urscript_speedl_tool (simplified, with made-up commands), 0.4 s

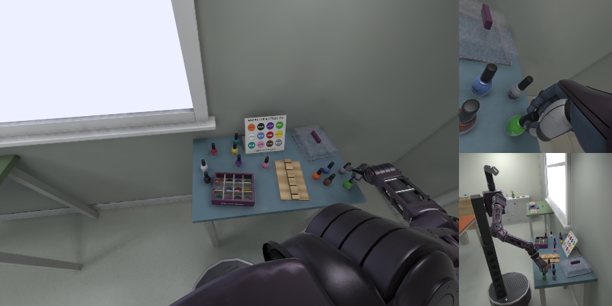R 518 648 355, 0 100 0, 61 0 79, 11, tips 13 28 104, 20 51 105, 5 52 105, -8 34 54, -18 33 49. Base. Camera 718, 0 80 60, 100 0 0

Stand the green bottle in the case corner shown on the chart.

speedl(in_tool([0.005, -0.001, -0.053, 0.01, 0.01, -0.02]), a=5)
rq_move(255)
set_thumb([-0.001, 0.003, -0.001])
set_index([-0.002, -0.004, 0.000])
set_middle([0.000, -0.004, -0.001])
set_ring([0.000, 0.000, -0.003])
set_little([0.001, 0.000, -0.005])
set_base([0.000, 0.000, 0.000])
